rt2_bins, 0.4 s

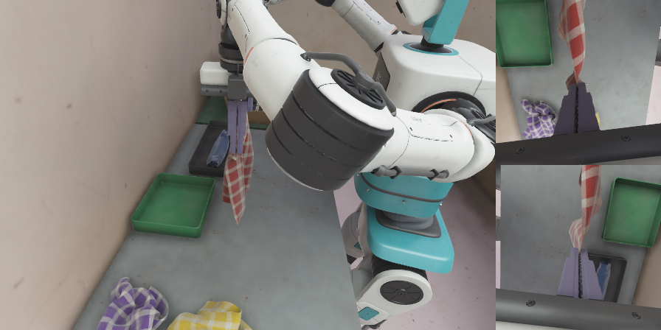R 449 3 312, -2 8 -100, 98 17 0, 2. L 412 208 313, 0 0 -100, -96 -28 0, 2. Base. Camera 260 681 624, 21 -78 -58, -96 -28 4

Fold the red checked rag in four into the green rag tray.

0 130 125 128 128 128 128 255 132 125 128 128 128 126 255 126 128 131
